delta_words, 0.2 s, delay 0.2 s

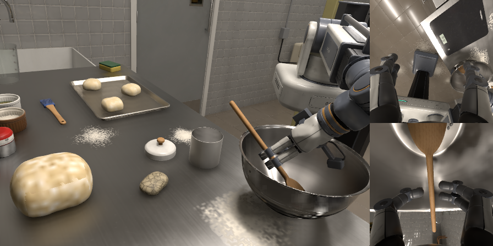R 221 329 522, -44 80 41, -68 0 -73, 26, tips 0 -22 129, 12 21 130, -12 21 130. L 523 96 273, 0 100 0, -100 0 1, 126, tips 0 75 145, 12 -74 147, -12 -74 147. Camera 417, 4 45 89, 100 -8 0

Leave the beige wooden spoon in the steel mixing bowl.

R right 4 up 61 near 4 tipnear 5 tipright 5 open 34t500483509i500519511m500519511 L right 0
